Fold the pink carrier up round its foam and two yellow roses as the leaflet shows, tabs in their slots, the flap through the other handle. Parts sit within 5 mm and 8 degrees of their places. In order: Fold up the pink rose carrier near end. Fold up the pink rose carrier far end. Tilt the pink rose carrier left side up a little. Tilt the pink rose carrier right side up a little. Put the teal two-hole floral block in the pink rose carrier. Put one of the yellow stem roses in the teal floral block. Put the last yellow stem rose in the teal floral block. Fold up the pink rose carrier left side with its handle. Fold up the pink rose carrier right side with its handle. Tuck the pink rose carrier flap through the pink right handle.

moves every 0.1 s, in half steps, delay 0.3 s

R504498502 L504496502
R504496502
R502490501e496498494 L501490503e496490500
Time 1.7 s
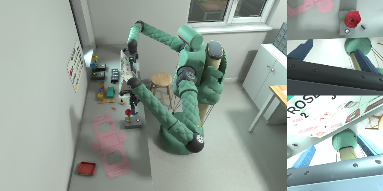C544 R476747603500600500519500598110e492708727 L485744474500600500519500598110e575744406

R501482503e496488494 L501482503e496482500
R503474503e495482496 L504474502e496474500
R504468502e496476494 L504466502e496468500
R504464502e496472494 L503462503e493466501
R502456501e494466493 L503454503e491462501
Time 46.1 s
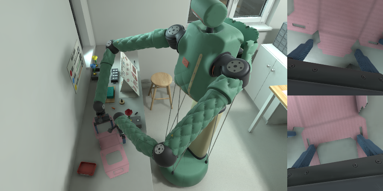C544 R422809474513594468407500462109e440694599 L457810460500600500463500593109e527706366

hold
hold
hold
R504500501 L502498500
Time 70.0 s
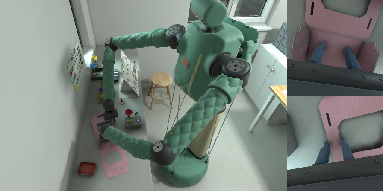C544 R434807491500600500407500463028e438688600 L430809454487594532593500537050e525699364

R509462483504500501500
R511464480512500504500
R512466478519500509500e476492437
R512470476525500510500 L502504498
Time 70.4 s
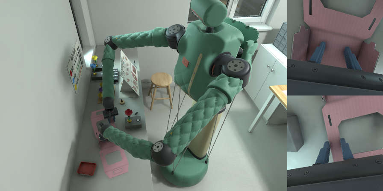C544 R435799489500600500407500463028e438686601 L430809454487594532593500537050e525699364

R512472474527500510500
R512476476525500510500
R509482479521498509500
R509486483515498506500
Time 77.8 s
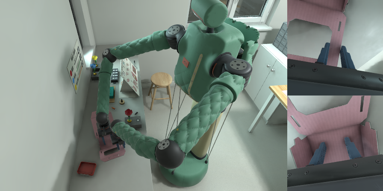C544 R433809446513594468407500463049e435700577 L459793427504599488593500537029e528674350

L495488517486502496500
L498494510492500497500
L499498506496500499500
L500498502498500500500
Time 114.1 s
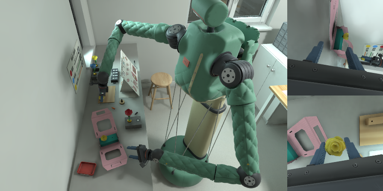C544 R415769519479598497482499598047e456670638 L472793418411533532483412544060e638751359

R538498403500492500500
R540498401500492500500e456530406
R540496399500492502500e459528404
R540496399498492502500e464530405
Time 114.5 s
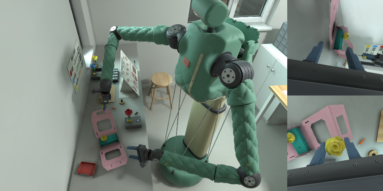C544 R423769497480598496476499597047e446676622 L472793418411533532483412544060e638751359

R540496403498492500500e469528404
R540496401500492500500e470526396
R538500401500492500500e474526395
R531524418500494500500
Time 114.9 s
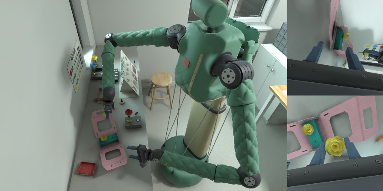C544 R431769475480598494470500595047e438682603 L472793418411533532483412544060e638751359

R526550439500494500500
R517568466
R506572491
R501566504e509532483
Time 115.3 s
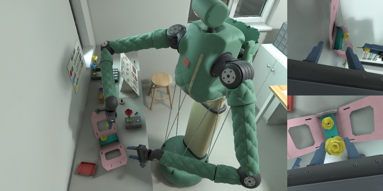C544 R438773456481598494465499594047e432688583 L472793418411533532483412544060e638751359

R501550504e504520485
R502526502
R502508500
hold
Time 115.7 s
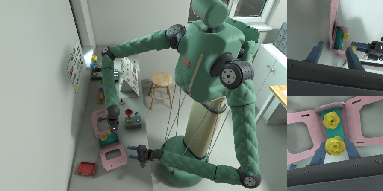C544 R439788453480598493464499593047e434696576 L472793418411533532483412544060e638751359

hold
hold
hold
R501498504
hold
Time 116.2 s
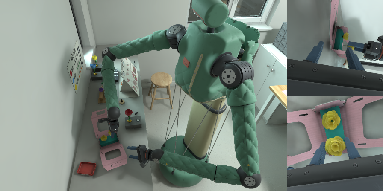C544 R439790453480598493464499593047e434698576 L472793418411533532483412544060e638751359

R501498504
hold
hold
R502496500
R502498498
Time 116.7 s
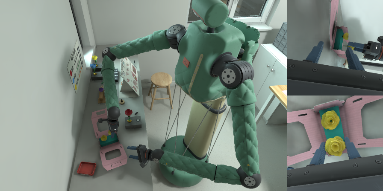C544 R439791453480598493464499593047e434698576 L472793418411533532483412544060e638751359

R503502496
R504506499
R504506501
R502508502
R502512502
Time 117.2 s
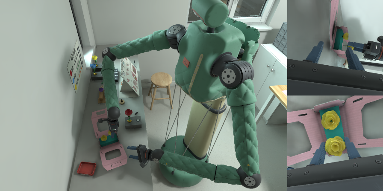C544 R439791453481598493464499593047e434698576 L472793418411533532483412544060e638751359

R502508500
R502502500
hold
hold
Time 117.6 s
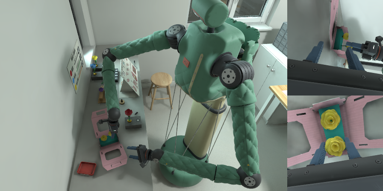C544 R439794453481598493464499593047e435699575 L472793418411533532483412544060e638751359

hold
R502508500
R502520500
R502524502
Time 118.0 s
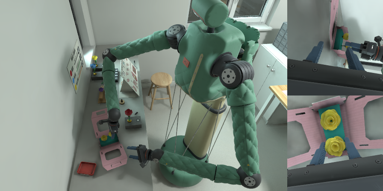C544 R439794453480598493464499593047e435700575 L472793418411533532483412544060e638751359

R500520502
R502510502
hold
R502498500
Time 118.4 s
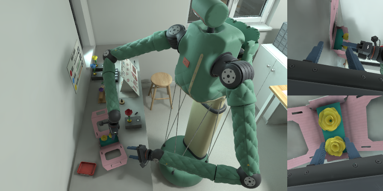C544 R439799453481598493464499593047e436702575 L472793418411533532483412544060e638751359

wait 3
R502496500500500500516
hold
hold
R502498502
hold
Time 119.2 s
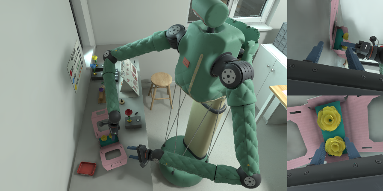C544 R439800453481598493464499593047e436703574 L472793418411533532483412544060e638751359

hold
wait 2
R502462500500500500486e492482499 L476508510
R502426502e487466506 L450516520
R496408510498500500500e487458520 L441518525
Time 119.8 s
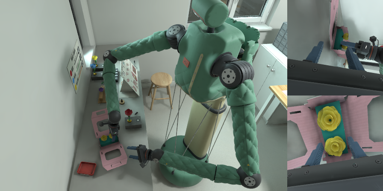C544 R439800453481598493464499593063e436703574 L472793418411533532483412544060e638751359

R492406523494500497500e492456539 L446518522
R486434552487500492500e506462578 L470508513
R475462579480498489500e521464613
R471474595478496486500
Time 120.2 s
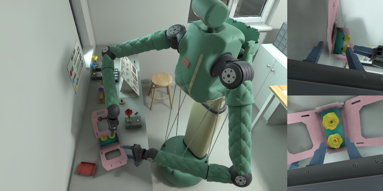C544 R438784454481598492464501593049e434696578 L462797422411533532483412544060e629755362

R471476595478496484500
R469478592476498484500
R467478592476498486500
R467478590476498486500
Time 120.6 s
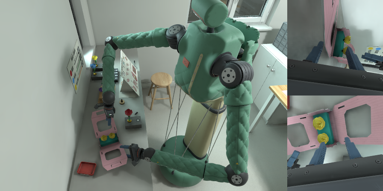C544 R433776471490597477463517591049e438687601 L459797423411533532483412544060e626757364

R469478590476498486500e549458587
R469478590476496486500
R468480588476496484500
R470496574475496482500
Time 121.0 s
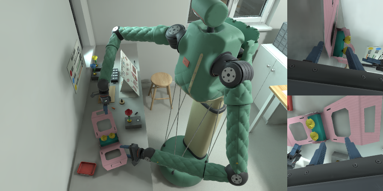C544 R425771491501592460464538585049e450679627 L459798423411533532483412544060e625757364

R469510556471496481500
R470526538469496481500
R472534524469496481500
R473538514469496481500
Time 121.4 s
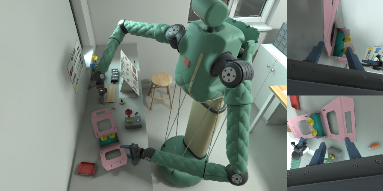C544 R418770510513581443468558575049e461671643 L460798423411533532483412544060e626756364

R474540510468498483500
R474542508468498483500
R476538508470498483500
R487520504482498489500
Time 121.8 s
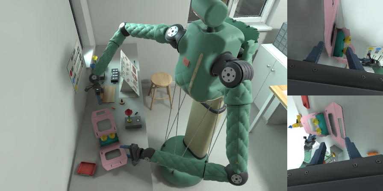C544 R411778515525563426476578558049e463678643 L459798423411533532483412544060e625756363

R498504502
R504496499
hold
hold
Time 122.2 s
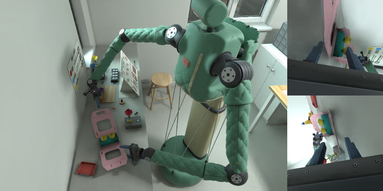C544 R406785517532546417484589543049e463689639 L459798423411533532483412544060e625756364

hold
R503498496 L500500500
L500500498
L502498498
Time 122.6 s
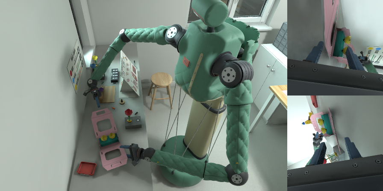C544 R407785517532547417484589544049e463689639 L459798423411533532483412544060e626756364

hold
R504496499
hold
R508502489498500500500
R513510470496500499500e499540480
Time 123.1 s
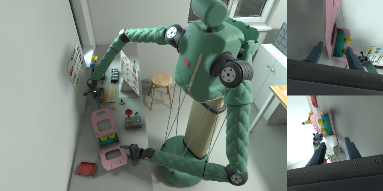C544 R407785516532547417484588544049e463689638 L459798423411533532483412544060e625756363

R519518454496500499500e504558474
R522520453496500499500e506562473
R522520451494500499500
R524520451494500499500e503558466
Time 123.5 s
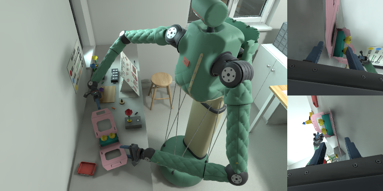C544 R408787512532545417484589542049e463693637 L459798423411533532483412544060e625756363

R524520451494500499500e505560466
R522518453496500497500e501550466
R516512466496500499500
R508504485498500500500
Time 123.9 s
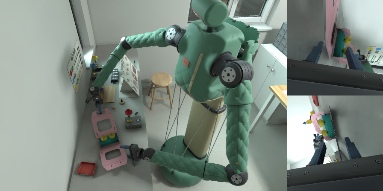C544 R413792501533541415485591538049e465704632 L459798423411533532483412544060e625756364

hold
R502494498
hold
hold
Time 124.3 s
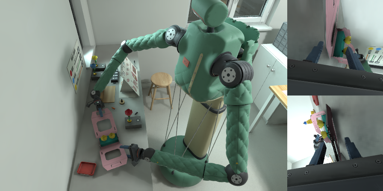C544 R415795495533539414486592536049e466711629 L459798423411533532483412544060e625757364

R502496500500500500460
R500498500500500500460
R502498500500500500460
R502496498500500500460
R502496500500500500476
hold
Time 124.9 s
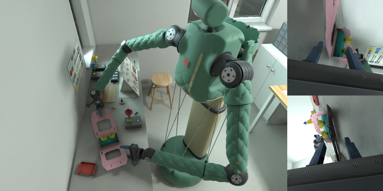C544 R415795495533539414486592536046e465711628 L459798423411533532483412544060e625757364

hold
hold
hold
hold
